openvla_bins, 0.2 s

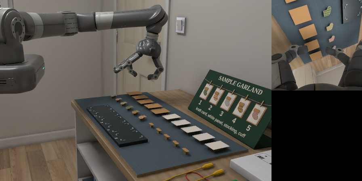R 29 -60 1346, -22 95 20, -97 -20 -13, 48, tips 0 -37 158, 30 123 159, 0 34 160, -30 123 159. Base. Camera 427, 2 -96 -26

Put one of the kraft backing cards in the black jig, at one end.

126 126 134 146 48 112 81 128 128 128 128 128 128 128 128 128 128 128 128 128 128 128
